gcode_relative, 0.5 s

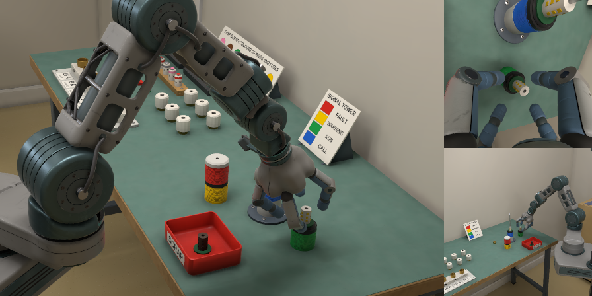R 476 -379 95, 45 -18 -88, 31 -89 34, 66, tips 0 -42 158, 42 0 158, 0 42 158, -42 0 157. Base. Camera -675 -787 852, 79 40 -47, 47 -88 5

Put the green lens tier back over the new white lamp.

G91 G1 X13.3 Y-5.5 Z-46.6 A0.0 B0.0 C0.0 S65.7
